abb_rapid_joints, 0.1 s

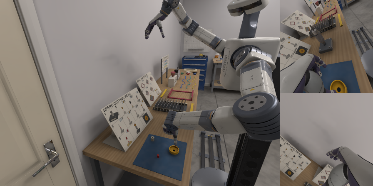R joints 121 12 -77 74 -99 100 -119, 564 3 648, 0 0 -100, 100 0 0, 96, tips 15 -12 123, 21 106 124, 4 106 125, -13 107 122, -28 104 102. L joints 25 75 -61 107 104 -40 -58, 372 294 82, -9 -4 -100, -37 93 -1, 46, tips 15 -5 125, 15 -88 125, 7 -44 74, -10 -40 66, -21 -39 60. Torso joints 901. Camera 293 946 630, 37 -85 -37, -93 -37 -5
T_ROB_R: MoveAbsJ [121.4,12.2,-76.9,74.4,-98.5,99.9,-119.2], vmax, fine, tool0;
T_ROB_R: g_MoveTo 96.0;
T_ROB_R: Set_thumb [15.0,-12.0,123.1];
T_ROB_R: Set_index [21.1,105.6,124.2];
T_ROB_R: Set_middle [3.9,106.3,125.3];
T_ROB_R: Set_ring [-12.5,106.7,121.6];
T_ROB_R: Set_little [-28.1,104.4,102.2];
T_ROB_L: MoveAbsJ [25.2,75.0,-60.5,107.4,103.5,-39.7,-57.8], vmax, fine, tool0;
T_ROB_L: g_MoveTo 45.8;
T_ROB_L: Set_thumb [15.2,-5.1,124.5];
T_ROB_L: Set_index [15.1,-88.3,125.0];
T_ROB_L: Set_middle [6.6,-43.5,73.9];
T_ROB_L: Set_ring [-10.4,-40.0,66.2];
T_ROB_L: Set_little [-21.4,-38.9,59.7];
Set_torso [901.4];

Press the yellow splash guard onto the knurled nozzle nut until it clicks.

T_ROB_L: MoveAbsJ [23.6,74.4,-59.7,102.4,108.7,-43.6,-70.5], vmax, fine, tool0;
T_ROB_L: g_MoveTo 46.1;
T_ROB_L: Set_thumb [15.1,-5.2,124.5];
T_ROB_L: Set_index [15.1,-88.5,125.0];
T_ROB_L: Set_middle [6.6,-43.5,73.8];
T_ROB_L: Set_ring [-10.5,-40.1,66.3];
T_ROB_L: Set_little [-20.8,-38.8,60.0];
